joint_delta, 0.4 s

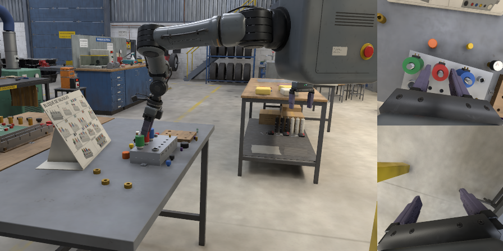R joints 101 43 -116 93 -71 7 139, 518 -289 205, 0 0 -100, 0 100 0, 94. L joints 81 56 -105 80 -67 -18 -1, 525 489 114, 12 27 -96, 91 -42 0, 46. Torso joints 539. Base. Camera -891 730 485, 93 -29 -23, -29 -96 2

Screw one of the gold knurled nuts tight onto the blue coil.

R500500500500500500500500 L540537523534437514510500 B500500500
